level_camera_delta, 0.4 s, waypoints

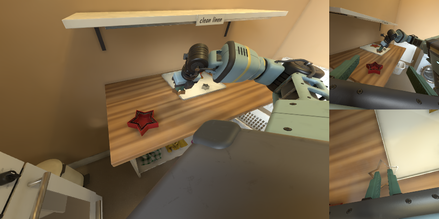R 77 321 483, -18 88 44, 94 1 35, 17. L -265 148 64, 67 7 74, 74 7 -67, 110. Camera 393, 0 70 72, 100 0 0

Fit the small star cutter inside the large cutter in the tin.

R428500433499488501503 L500500500
